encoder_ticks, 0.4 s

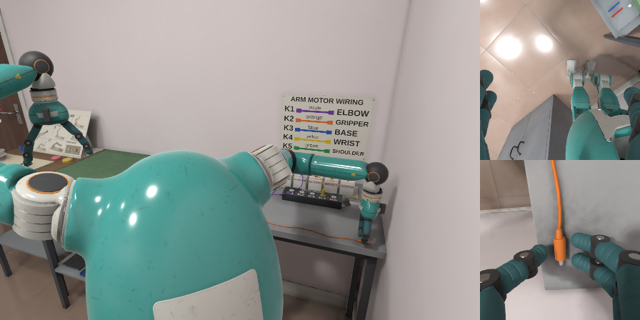R joints 71 49 125 112 -73 -95 -103, 31 -623 848, 0 1 -100, 68 -73 -1, 22, tips 0 -20 145, 12 19 147, -12 19 146. L joints 115 82 -61 112 -58 109 -27, 366 244 1179, 0 0 -100, 0 -100 0, 126, tips 0 75 145, 12 -74 147, -12 -74 147. Torso joints 461. Base. Camera -541 104 1453, 85 -39 -36, -42 -91 -1
2858,2601,3472,3326,1212,969,880,22,0,-20,145,12,19,147,-12,19,146,3355,2987,1357,3326,1384,3288,1746,126,0,75,145,12,-74,147,-12,-74,147,461,0,0,2048

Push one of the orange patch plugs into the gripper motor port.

2848,2593,3497,3307,1231,988,896,22,0,-21,146,12,19,147,-12,19,146,3357,2985,1357,3327,1385,3288,1749,126,0,75,145,12,-74,147,-12,-74,147,461,0,0,2048
